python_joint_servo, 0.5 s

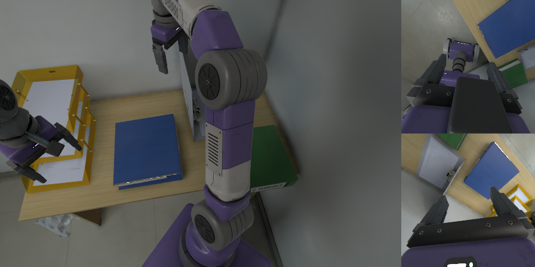R joints 19 13 -6 67 -18 91 -29, 392 -457 501, 1 -2 -100, -5 100 -2, 94. L joints -37 33 -1 77 -16 82 40, 427 -41 456, 0 0 -100, 0 -100 0, 94. Torso joints 277. Camera 9 -56 951, 30 -43 -85, -82 -58 0
right.servo_j([0.324, 0.223, -0.101, 1.166, -0.310, 1.590, -0.503])
right.gripper.move(0.094)
left.servo_j([-0.646, 0.569, -0.011, 1.351, -0.276, 1.440, 0.703])
left.gripper.move(0.094)
torso.move(0.277)

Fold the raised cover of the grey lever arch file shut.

right.servo_j([0.358, 0.218, -0.086, 1.353, -0.395, 1.280, -0.777])
